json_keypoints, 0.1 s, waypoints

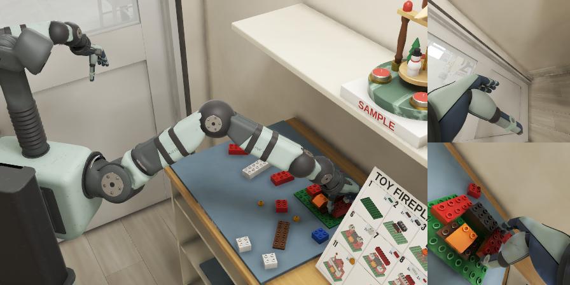R 267 -755 48, 0 -1 -100, 70 -71 1, 59, tips 13 5 105, 19 76 106, 5 76 105, -9 36 47. L 516 59 234, 0 0 -100, -100 0 0, 81, tips 13 10 103, 18 -89 104, 3 -89 105, -11 -90 102. Base. Camera -806 -761 1063, 75 25 -61, 28 -96 -5
{"right": {"points": [266.7, -754.2, 167.9, 238.9, -727.4, 47.7, 294.1, -783.3, 48.2], "thumb": [12.9, 4.7, 104.8], "index": [19.4, 75.8, 105.6], "middle": [5.1, 76.0, 105.3], "ring": [-8.7, 35.7, 47.3]}, "left": {"points": [516.0, 59.0, 354.1, 465.5, 59.2, 234.2, 566.1, 59.2, 234.0], "thumb": [12.6, 10.3, 103.3], "index": [17.8, -89.0, 104.3], "middle": [3.4, -89.5, 105.3], "ring": [-10.6, -90.1, 102.1]}, "base": [0.0, 0.0, 0.000]}

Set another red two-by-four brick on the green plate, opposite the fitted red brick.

{"right": {"points": [270.2, -752.4, 163.5, 247.2, -731.0, 43.4, 292.8, -775.7, 43.7], "thumb": [11.9, 22.7, 103.8], "index": [18.8, 66.9, 105.4], "middle": [4.6, 66.5, 104.4], "ring": [-8.6, 35.7, 47.2]}, "left": {"points": [515.9, 59.0, 354.1, 465.4, 59.2, 234.2, 566.0, 59.2, 234.1]}, "base": [0.3, -0.2, 0.001]}
